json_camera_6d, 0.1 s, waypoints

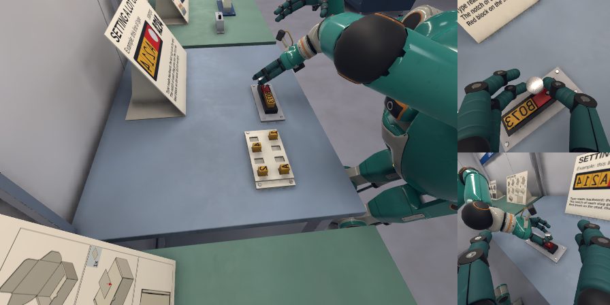R 221 -430 701, -55 76 -33, -77 -31 56, 126, tips 0 -75 146, 12 74 147, -12 74 147. L 110 -247 743, -68 29 68, 50 -49 71, 27, tips 0 22 145, 12 -29 147, -12 -16 147. Base. Camera 495, 0 -64 -77
{"right": {"position": [0.221, -0.430, 0.701], "rotation": [-0.324, -0.565, -0.759, -0.768, -0.311, 0.560], "gripper": 0.126, "thumb": [0.000, -0.075, 0.146], "index": [0.012, 0.074, 0.147], "middle": [-0.012, 0.074, 0.147]}, "left": {"position": [0.110, -0.247, 0.743], "rotation": [-0.539, -0.820, -0.190, 0.501, -0.494, 0.711], "gripper": 0.027, "thumb": [0.000, 0.022, 0.145], "index": [0.012, -0.029, 0.147], "middle": [-0.012, -0.016, 0.147]}, "base": [0.000, 0.000, 0.000]}

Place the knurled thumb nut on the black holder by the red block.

{"right": {"position": [0.220, -0.430, 0.701], "rotation": [-0.324, -0.565, -0.759, -0.768, -0.312, 0.560], "gripper": 0.126, "thumb": [0.000, -0.075, 0.146], "index": [0.012, 0.074, 0.147], "middle": [-0.012, 0.074, 0.147]}, "left": {"position": [0.126, -0.256, 0.750], "rotation": [-0.542, -0.818, -0.192, 0.497, -0.497, 0.711], "gripper": 0.013, "thumb": [0.000, 0.015, 0.143], "index": [0.012, -0.029, 0.147], "middle": [-0.012, -0.005, 0.142]}, "base": [0.000, 0.000, 0.000]}
